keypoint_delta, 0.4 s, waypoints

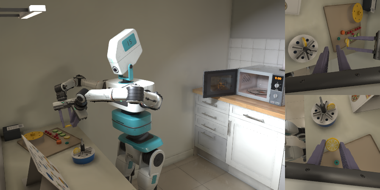R -519 608 1466, 25 86 -44, -95 11 -31, 44. L -432 537 1318, -42 79 45, -53 -62 58, 23. Base. Camera 778, -1 27 96, 100 3 0

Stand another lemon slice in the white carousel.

R490475452534473498564461462 L507500497487475514482483520 B500500500
